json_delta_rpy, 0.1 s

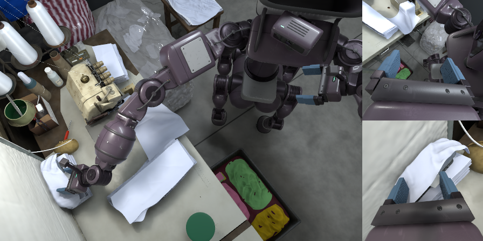R 869 -756 116, 19 -86 -47, -97 -10 -21, 71. L 471 21 406, -15 -82 -55, -99 14 6, 94. Camera 957 -271 1156, -37 -8 -93, -18 98 -2

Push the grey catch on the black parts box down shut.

{"right": {"position": {"x": 1.0, "y": -1.0, "z": -0.3}}, "left": {"position": {"x": 0.0, "y": 0.1, "z": 0.0}}}
